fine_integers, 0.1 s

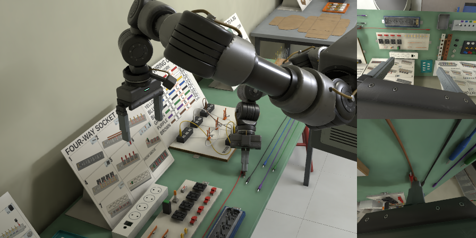R 433 -6 24, -31 58 -75, -87 -49 -1, 0. L 450 470 429, 0 0 -100, 0 100 0, 110. Base. Camera -252 1170 998, 56 -67 -49, -78 -62 -5
43252,-618,2437,-22778,13316,8516,0,44973,47037,42937,-3,31416,3,11000,0,0,0

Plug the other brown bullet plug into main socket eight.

43276,-611,2399,-22782,13318,8508,0,44998,47034,42906,-4,31418,4,11000,1,0,-2
